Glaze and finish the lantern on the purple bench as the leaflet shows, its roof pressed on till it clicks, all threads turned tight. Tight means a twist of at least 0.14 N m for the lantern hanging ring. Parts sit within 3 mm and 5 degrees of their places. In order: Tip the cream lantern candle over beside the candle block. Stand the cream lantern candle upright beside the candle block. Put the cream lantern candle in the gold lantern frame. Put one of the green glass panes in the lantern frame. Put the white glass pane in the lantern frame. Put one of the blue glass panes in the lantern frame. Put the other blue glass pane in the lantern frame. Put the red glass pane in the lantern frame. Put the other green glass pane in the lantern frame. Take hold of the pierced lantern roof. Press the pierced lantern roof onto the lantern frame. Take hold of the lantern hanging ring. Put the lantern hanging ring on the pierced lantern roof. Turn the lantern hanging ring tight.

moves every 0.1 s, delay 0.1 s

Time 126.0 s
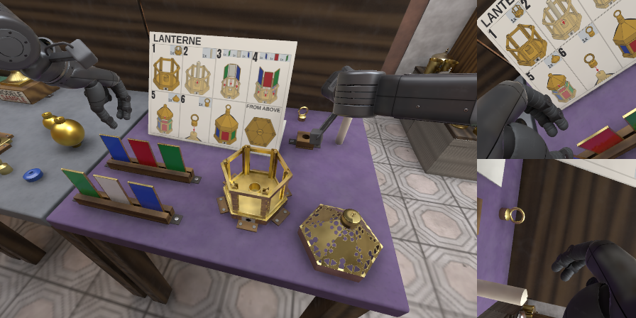C545 R573577378569560540456491589059t515513625i524589626m506585626r490541566l479539559e601528280 L437570354500600500476500403019t515471625i524436626m506436625r490460566l479461560e382543272 E506532

R506496503495509517500t500502500i500489500m500495500
R506496503495509517500t500502500i500495500m500495500
R505496502496508516500i500495500
R505496502496508516500t500503499i500498499m500497499r500500499
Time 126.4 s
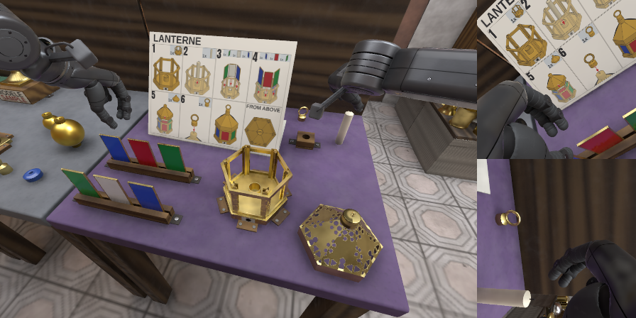C545 R574577379557578527470489595044t515518625i524577626m506576626r490541566l479539559e601528281 L437570354500600500476500403019t515471625i524436626m506436625r490460566l479461560e382543272 E506532

R506497502495508517500t500501500i500498500m500499500r500499500
R506497502495508517500i500499500
R506497502496508517500
R506497502496508517500
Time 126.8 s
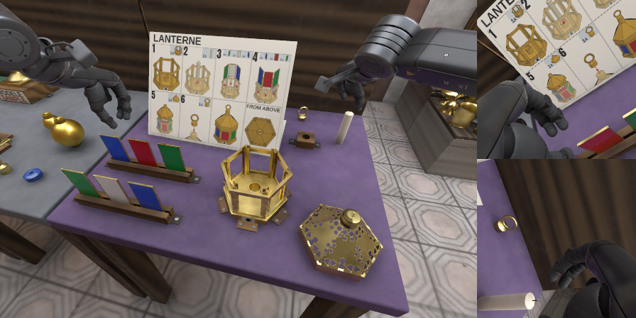C545 R575577380540590516483490598040t515520625i524575625m506574625r490540566l479539559e602530281 L437570354500600500476500403019t515471625i524436626m506436625r490460566l479461560e381543272 E506532

R506498502495508517500r500501500
R506499502495508517500
R506500502495508517500
R507502502496508516500
